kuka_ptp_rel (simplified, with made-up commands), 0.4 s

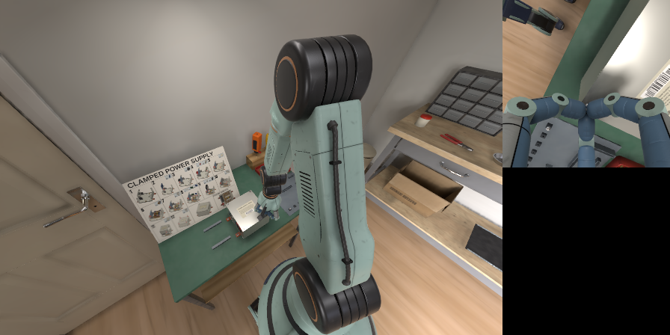R joints 18 24 141 6 12 -24, 288 -98 96, -1 0 -100, 100 0 -1, 4, tips 0 -9 132, 8 5 132, -9 6 132. Torso joints 317. Base. Camera 34 165 769, 56 -39 -73, -57 -82 0

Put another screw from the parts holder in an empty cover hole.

PTP_REL {A1 0.21, A2 0.44, A3 -0.14, A4 0.20, A5 -0.29, A6 -0.41}
GRIP(0.0)
SET_index({index_x 1.0, index_y 0.9, index_z 0.4})
SET_middle({middle_x -0.9, middle_y 0.9, middle_z 0.9})
